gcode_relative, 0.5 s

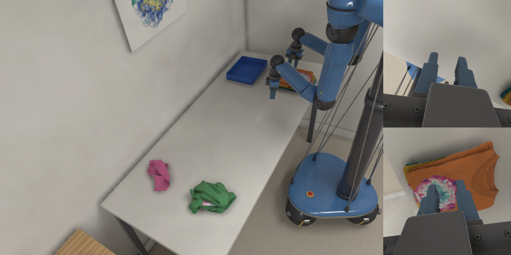R 395 -230 1002, 8 0 -100, 100 0 8, 28. L 396 90 1002, 8 2 -100, 34 -94 1, 28. Base. Camera -105 1387 2086, 49 -55 -68, -82 -55 -16

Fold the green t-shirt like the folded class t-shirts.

M100 (base) 0.0 134.0 0.0
